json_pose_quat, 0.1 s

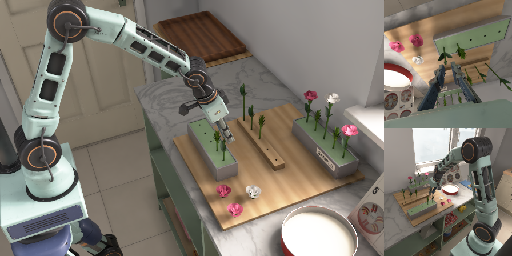R 576 -30 183, 34 2 -94, -1 100 2, 21. Base. Camera 157 -936 1042, 25 73 -64, 93 -36 -6
{"arm": {"position": [0.576, -0.030, 0.183], "rotation": [0.175, -0.002, 0.985, 0.012], "gripper": 0.021}, "base": [0.000, 0.000, 0.000]}

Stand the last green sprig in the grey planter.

{"arm": {"position": [0.597, -0.021, 0.196], "rotation": [0.180, -0.046, 0.982, 0.018], "gripper": 0.036}}
